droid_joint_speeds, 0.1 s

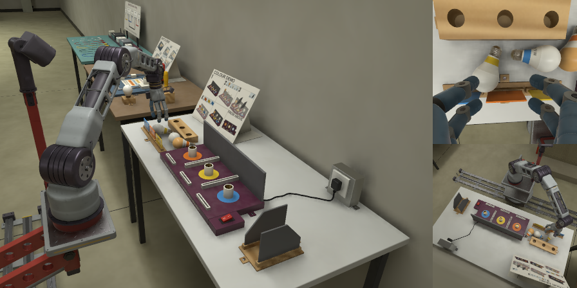R joints -50 49 64 -5 68 141, 762 530 115, 6 -7 -100, 2 -100 7, 68, tips 18 -42 147, 18 42 147, -18 42 147, -18 -42 147. Torso joints 371. Camera 277 -1055 807, 40 79 -46, 90 -44 2

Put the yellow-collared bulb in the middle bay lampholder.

[-0.12, 0.34, -0.57, 0.00, 0.22, 0.15, 0.46, 0.000, 0.000, 0.000, 0.000, 0.000, 0.000, 0.000, 0.000, 0.000, 0.000, 0.000, 0.000, 0.000]
